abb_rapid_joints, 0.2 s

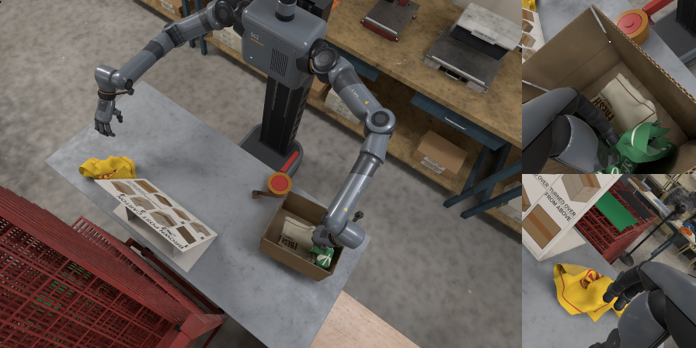R joints 20 52 -11 88 57 -62 -3, 632 -417 161, -1 0 -100, 97 24 -1, 55, tips 17 11 124, 27 82 125, 6 82 125, -16 83 121. L joints 63 84 -79 69 117 -74 -89, 522 565 188, -7 40 -91, -12 91 40, 0, tips 15 -39 124, 24 -55 124, 6 -54 126, -13 -49 121. Torso joints 737. Base. Camera 907 447 1299, -37 -19 -91, -58 81 7
T_ROB_R: MoveAbsJ [20.1,52.5,-11.4,87.7,57.2,-62.3,-3.2], vmax, fine, tool0;
T_ROB_R: g_MoveTo 54.9;
T_ROB_R: Set_thumb [17.0,10.9,123.9];
T_ROB_R: Set_index [26.8,82.2,124.8];
T_ROB_R: Set_middle [5.6,82.3,124.6];
T_ROB_R: Set_ring [-15.8,82.8,121.2];
T_ROB_L: MoveAbsJ [63.5,83.6,-79.0,68.7,116.6,-73.9,-88.9], vmax, fine, tool0;
T_ROB_L: g_MoveTo 0.0;
T_ROB_L: Set_thumb [15.1,-38.7,123.9];
T_ROB_L: Set_index [24.2,-54.7,124.3];
T_ROB_L: Set_middle [5.6,-54.4,125.5];
T_ROB_L: Set_ring [-12.7,-48.8,121.3];
Set_torso [737.1];
Set_base [0.0,0.0,0.0];

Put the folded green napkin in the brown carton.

T_ROB_R: g_MoveTo 55.5;
T_ROB_R: Set_thumb [17.0,10.4,123.9];
T_ROB_R: Set_index [26.6,82.5,124.8];
T_ROB_R: Set_middle [5.6,82.5,124.6];
T_ROB_R: Set_ring [-16.1,82.5,121.2];
T_ROB_L: MoveAbsJ [64.1,83.5,-81.2,71.0,118.3,-71.0,-87.9], vmax, fine, tool0;
T_ROB_L: Set_thumb [19.7,-66.7,112.0];
T_ROB_L: Set_index [23.3,-40.5,118.8];
T_ROB_L: Set_middle [5.6,-44.4,120.7];
T_ROB_L: Set_ring [-13.1,-48.6,120.7];
